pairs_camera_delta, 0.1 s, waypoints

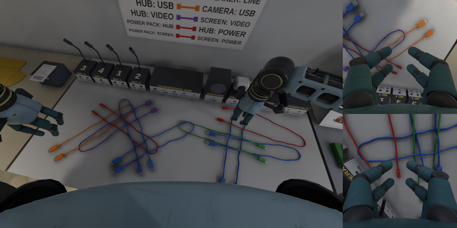R 270 9 542, 0 51 86, -52 74 -44, 23, tips 19 -20 131, 19 19 131, -19 19 131, -19 -19 131. L -370 41 412, 0 50 87, -100 0 0, 27, tips 19 22 131, 19 -21 131, -19 -21 131, -19 21 131. Base. Head 0 60. Camera 569, 0 -50 -87

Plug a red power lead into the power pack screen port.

R: position x=-22 y=-4 z=+32 rotation rx=+0.9 ry=-5.1 rz=-8.0 grip=-1 thumb thumb_x=+0 thumb_y=+0 thumb_z=+0 index index_x=+0 index_y=+0 index_z=+0 middle middle_x=+0 middle_y=+0 middle_z=+0 ring ring_x=+0 ring_y=+0 ring_z=+0 | L: position x=+0 y=+1 z=-1 rotation rx=+0.3 ry=+0.4 rz=+0.0 grip=+1 thumb thumb_x=+0 thumb_y=+0 thumb_z=+0 index index_x=+0 index_y=+0 index_z=+1 middle middle_x=+0 middle_y=+0 middle_z=+1 ring ring_x=+0 ring_y=+0 ring_z=+1 | base forward=+1 left=+0 turn_left=+0.0 | head pan=+0.0 tilt=-0.1
